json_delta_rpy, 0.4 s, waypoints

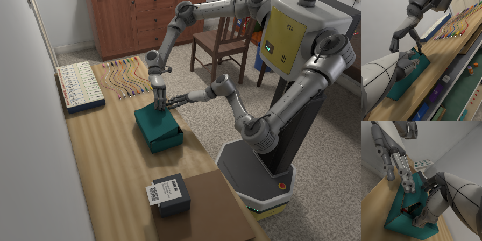R 634 -114 100, 22 41 -88, 3 90 43, 91, tips 10 -3 133, 25 105 135, 6 104 135, -11 104 131. L 493 -80 55, 23 -8 -97, -92 32 -24, 40, tips 30 -104 101, 29 -155 104, 4 -166 109, -19 -153 109. Base. Camera 889 807 911, -27 -67 -69, -94 35 3

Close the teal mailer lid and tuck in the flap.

{"right": {"position": {"x": 1.2, "y": -2.6, "z": -6.0}, "rotation": {"roll": -7.2, "pitch": 3.3, "yaw": 3.6}, "grip": 0.82, "thumb": {"thumb_x": 0.9, "thumb_y": 3.4, "thumb_z": 1.0}, "index": {"index_x": -0.1, "index_y": -2.3, "index_z": 0.7}, "middle": {"middle_x": 0.0, "middle_y": 0.3, "middle_z": 0.0}, "ring": {"ring_x": 0.0, "ring_y": -0.4, "ring_z": -0.2}}, "left": {"position": {"x": -24.7, "y": 19.7, "z": 10.0}, "thumb": {"thumb_x": 0.0, "thumb_y": 0.0, "thumb_z": 0.1}, "index": {"index_x": 0.5, "index_y": -0.4, "index_z": -0.2}, "middle": {"middle_x": 0.2, "middle_y": 0.5, "middle_z": 0.4}, "ring": {"ring_x": 0.3, "ring_y": -2.6, "ring_z": -3.5}}, "base": {"forward": 0.1, "left": 0.0, "turn_left": 0.0}}
